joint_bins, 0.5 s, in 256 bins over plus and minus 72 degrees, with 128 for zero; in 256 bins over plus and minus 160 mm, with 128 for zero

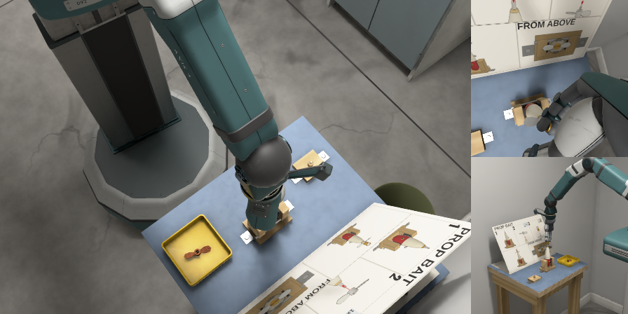R joints -8 52 84 43 56, 606 110 185, -40 45 -80, 53 -59 -60, 21, tips 16 8 125, 20 42 118, 5 46 115. Torso joints 869. Camera 821 -71 1022, -35 18 -92, 50 87 -2

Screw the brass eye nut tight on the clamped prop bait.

126 121 142 121 227 51 128 128 128 128 130 130 128 119 128 128
